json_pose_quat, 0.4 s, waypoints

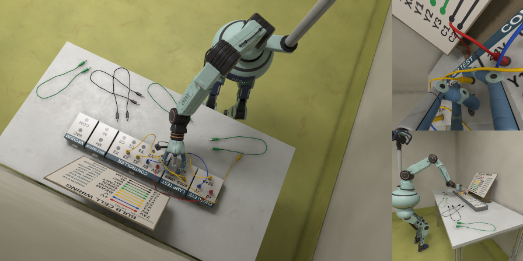R 608 -298 94, 89 0 -46, -46 2 -89, 31, tips 0 28 101, 21 6 144, -19 8 144. Base. Camera 871 -331 1531, -31 8 -95, -9 99 11
{"arm": {"position": [0.608, -0.298, 0.094], "rotation": [0.373, -0.598, 0.610, -0.362], "gripper": 0.031, "thumb": [0.000, 0.028, 0.101], "index": [0.021, 0.006, 0.144], "middle": [-0.019, 0.008, 0.144]}, "base": [0.000, 0.000, 0.000]}

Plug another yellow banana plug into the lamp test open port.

{"arm": {"position": [0.608, -0.299, 0.099], "rotation": [0.361, -0.605, 0.614, -0.356], "gripper": 0.029, "thumb": [0.000, 0.028, 0.102], "index": [0.017, 0.009, 0.146], "middle": [-0.017, 0.010, 0.146]}}
